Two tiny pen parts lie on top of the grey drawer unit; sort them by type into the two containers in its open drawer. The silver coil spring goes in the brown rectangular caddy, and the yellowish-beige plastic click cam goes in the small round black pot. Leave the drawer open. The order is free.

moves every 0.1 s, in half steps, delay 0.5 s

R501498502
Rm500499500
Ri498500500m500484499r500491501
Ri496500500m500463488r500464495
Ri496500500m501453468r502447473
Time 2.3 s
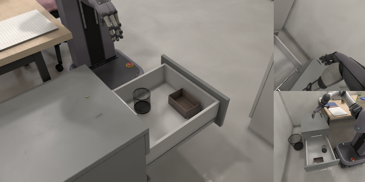C544 R475603424500600500560500420080t513490603i518589604m503590605r489590602e388558465

Ri497500500m502465463r502457456
Rm501485474r502481464
Rm501496489r501497482
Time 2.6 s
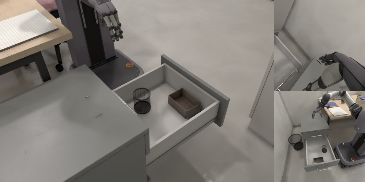C544 R475603424500600500560500420080t513490603i518589604m503588605r489590602e388558465

Rm500499495r500499494
Rt500501500m500500496r500500495
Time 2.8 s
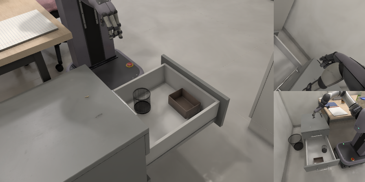C544 R475603424500600500560500420073t513490603i515589604m503561599r489564601e388558465

R495510495500502500500t500508501i500492501
R482526488500508500500t500511498i500489497r500501498
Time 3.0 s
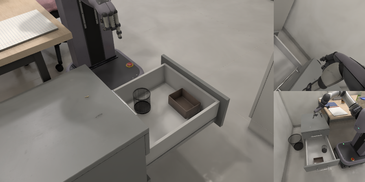C544 R475603424500600500560500420061t513490603i513589604m505538572r491534569e388558465

R467548476500514500500t500513492i500486490
R454566467500518500500t500513487i500488487
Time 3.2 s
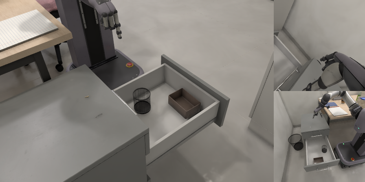C544 R475603424500600500560500420060t513489603i513589604m505536566r492533560e388558465

R443584457500522500500t500510489i500490490
R438600454500524500500t501511494i501490496e468548488
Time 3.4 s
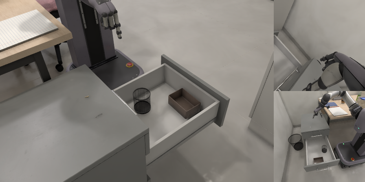C544 R475603424500600500560500420059t513491603i513588604m505537563r491533557e388558465

R436610453500526500500t501510497i501490499e472552487
R436612455498526501500t501512499i501488500e476550488
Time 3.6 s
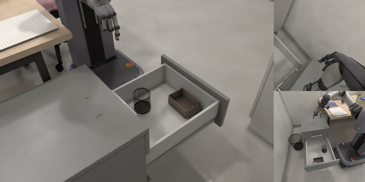C544 R473606423500600500558500419045t513499603i513578603m505537563r491534555e387559464

R441608458498524501500i501495500e482546488
R447600462498522501500i501495500e487540489
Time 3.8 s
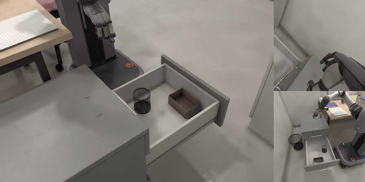C544 R470611420500600500554500416033t513508595i513569594m505537563r492534555e386561464

R454590467500520500500t500504500e493534489
R462578473500516500500t500499499i501492498m500500499r500500499e497528490
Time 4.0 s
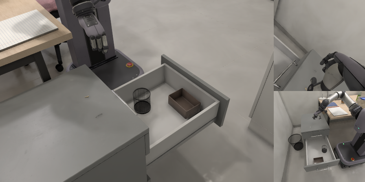C544 R464619416500600500548500412024t514513591i513564592m505537563r492534555e383564463

R470564479500514500500t500498500i500499500m501500500r501500500e500522492
R477550483500510500500t500502498i500496498m500500499r500500499e498516494
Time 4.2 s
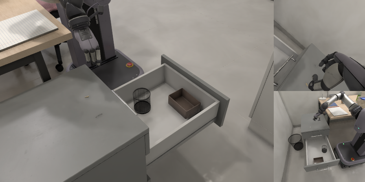C544 R459628412500600500542500409014t514520591i514557592m505537563r492534555e381568462

R482534488t501512495i501491495m500500498r500500498e502516493
R490518494498504501500t500502500i500499500m499500500r499500500
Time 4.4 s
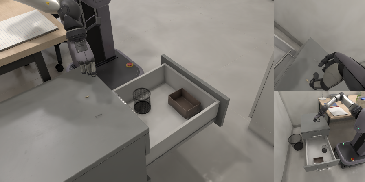C544 R455636409500600500536500407009t514524591i515555592m505537563r492534555e380572461

Rt500498502i499505502m500500501r500500501
R500500500
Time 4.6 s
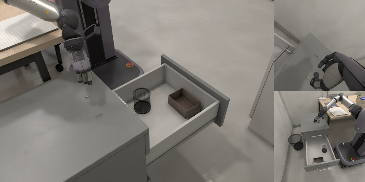C544 R452642407500600500532500405007t514524590i515551591m505537562r492534555e379574460

hold
hold
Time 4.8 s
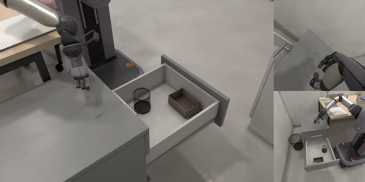C544 R450646406500600500530500404006t514525589i515550590m505537562r492534555e380575460

hold
hold
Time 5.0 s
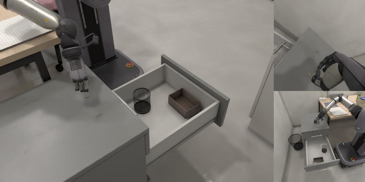C544 R449648405500600500529500404000t515529588i516548589m505536561r491534554e379576460

hold
R501496504
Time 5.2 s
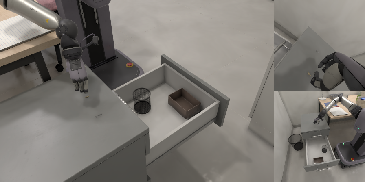C544 R449648405500600500528500404006t514526590i515552591m505536562r492534555e379577460

hold
hold
R502498501
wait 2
R500502500
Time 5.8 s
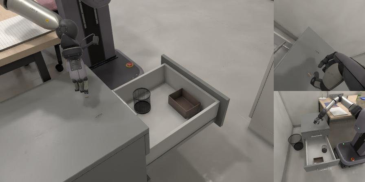C544 R449648405500600500528500404007t514525590i515553591m505536562r492534555e379576459

R500514500
R500528500500498500500
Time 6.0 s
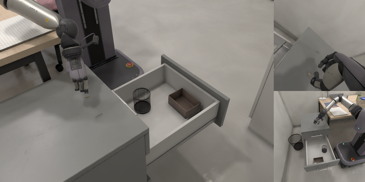C544 R450648405500600500528500404007t514525590i515553591m505536562r492534555e379576460

R500538500
R498540501
R500536500500498500500
R500532500
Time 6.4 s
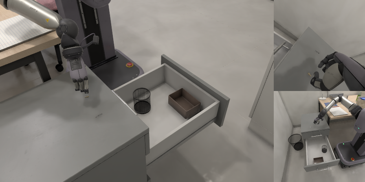C544 R450648405500600500528500404007t514525590i515553591m505536562r492534555e379576459

R500526500
R500520500
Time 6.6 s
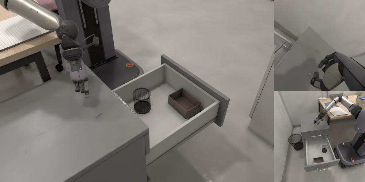C544 R450650405500600500529500404007t514525590i515553591m505536562r492534555e380577459

hold
hold
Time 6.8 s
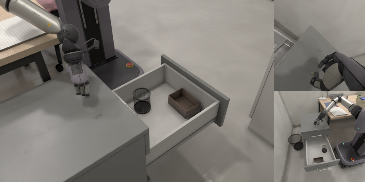C544 R450653405500600500529500404007t514525590i515553591m505536562r492534555e381577458

R501502502
hold
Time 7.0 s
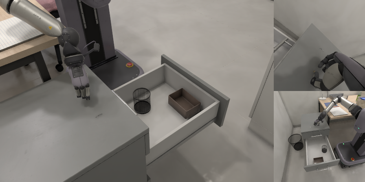C544 R449656405500600500530500404007t514525590i515553591m505536562r492534555e382578458

Ri500501501
hold
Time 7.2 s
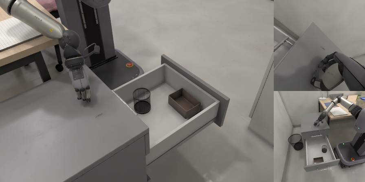C544 R449658405500600500530500405007t514525590i515553591m505536562r492534555e382579457

Rt500504500i500497501
Ri500496501
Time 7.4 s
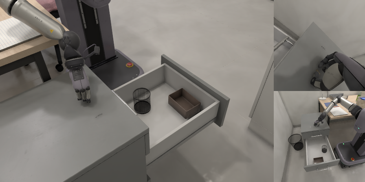C544 R449658405500600500530500405007t514525590i515553591m505536562r492534555e382579457

Rt500504500i500496500
Rt500503500i500495500
Ri500496500
Rt500502500i500496501
Rt500503500i500496500
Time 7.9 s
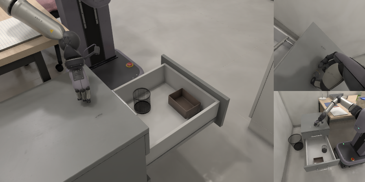C544 R449658405500600500530499405004t514527590i515552591m505536562r492534555e382579457

Rt500503500i500496500
Rt500499500i500500501
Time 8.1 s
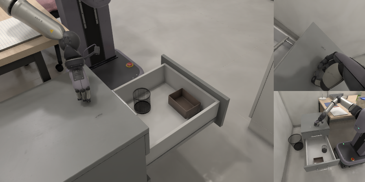C544 R449658405500600500530499405001t514529590i515550591m505536562r492534555e382579457

Rt500502499i500498499m500500499r500500499
Rt501503498i501497498m500500497r500500497
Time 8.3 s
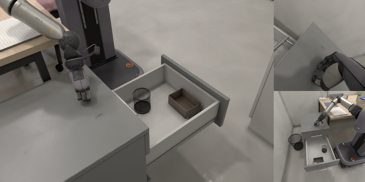C544 R449658405500600500530500405000t514531590i516547591m505536562r492534555e382579457

hold
Rt501504498m500500497
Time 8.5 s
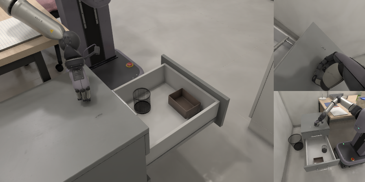C544 R449658405500600500530499405000t514532591i516545591m505536562r492534555e382579457

Ri500497499m500500497r500500498
R501500502r500500498
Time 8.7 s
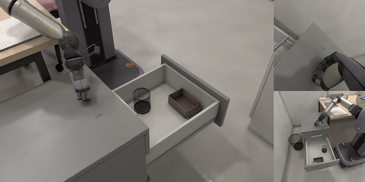C544 R449658405500600500530499405000t514531591i516545592m505536562r492534555e382579457

R501494502m500500497r500500498
R501486502
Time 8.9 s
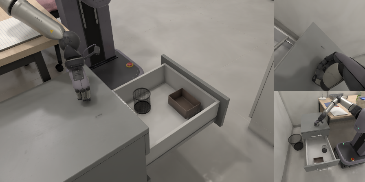C544 R449658405500600500530500405000t515532590i516545591m505537560r492534553e382579457

R501478502r500501498
R501472502
R501466502
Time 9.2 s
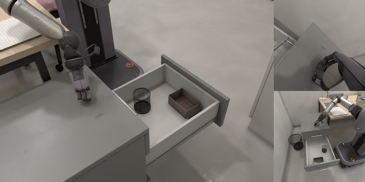C544 R449658405500600500530500405000t515532590i516545591m505537558r492534552e382579457

R500460500m500501499r500501499
R501468502
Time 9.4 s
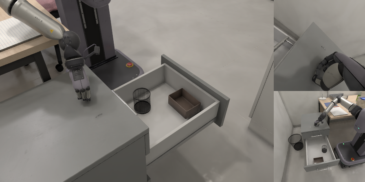C544 R449658405500600500530500405000t515532590i516545591m505537556r492534551e382579457

hold
hold
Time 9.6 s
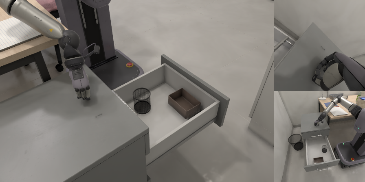C544 R449657405500600500530500405000t515532590i516545591m505537555r492534550e382578458

hold
hold
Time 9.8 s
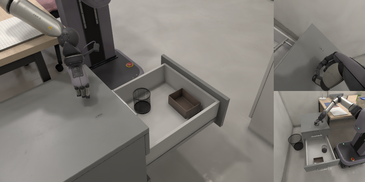C544 R449654405500600500530500405000t515532590i516545591m505537555r492535549e381578458

R517496518501504502500
R535494538499510502500
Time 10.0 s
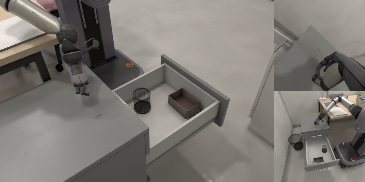C544 R449651405500600500530500405000t515532590i516545591m505537554r492536548e380577459

R560494563499516504500
R575498581499520504500e573468479
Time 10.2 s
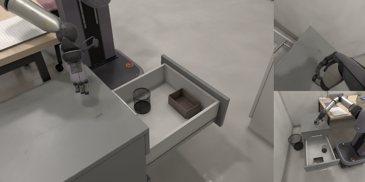C544 R449651405500600500530500405000t515532590i516545591m505538554r492536548e380577459

R590508596499524504500e599470474
R596520607497526505500
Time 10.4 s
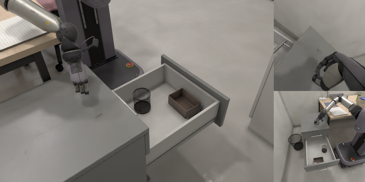C544 R449651405500600500530500404000t515532590i516545591m505538554r492536548e380577459

R598538611498528507500
R595556607498530507500
